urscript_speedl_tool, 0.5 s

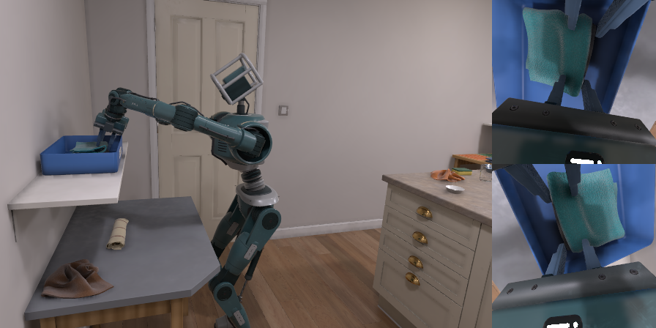R -595 273 1448, -29 91 -29, -90 -36 -23, 31. L -572 277 1357, -38 92 10, 91 35 23, 32. Base. Camera 1426, 1 24 97, 100 -4 0

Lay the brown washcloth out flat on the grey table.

speedl(in_tool([0.003, -0.010, -0.023, 0.04, -0.01, 0.00]), a=5) # right
rq_move(176) # right
speedl(in_tool([0.006, 0.011, -0.023, -0.04, -0.01, 0.00]), a=5) # left
rq_move(175) # left
set_base([0.000, 0.000, 0.000])
